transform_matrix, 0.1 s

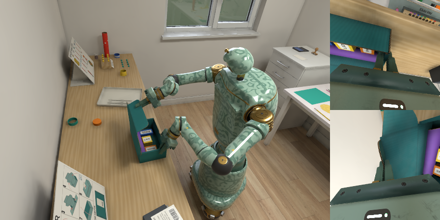R 663 -59 254, 89 5 -46, -46 -3 -89, 2. L 566 124 66, 46 3 -89, -7 100 -1, 9. Base. Camera 785 866 972, -23 -75 -62, -97 24 6
right matrix: 0.060 -0.461 0.885 0.663 -0.998 -0.029 0.052 -0.059 0.001 -0.887 -0.462 0.254; gripper: 0.002
left matrix: -0.884 -0.069 0.463 0.566 -0.064 0.998 0.027 0.124 -0.464 -0.006 -0.886 0.066; gripper: 0.009
base: 0.000 0.000 0.000

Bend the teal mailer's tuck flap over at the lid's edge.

right matrix: 0.051 -0.187 0.981 0.658 -0.999 -0.005 0.051 -0.059 -0.005 -0.982 -0.187 0.239; gripper: 0.000
left matrix: -0.882 -0.065 0.466 0.565 -0.061 0.998 0.025 0.124 -0.467 -0.006 -0.884 0.065; gripper: 0.007
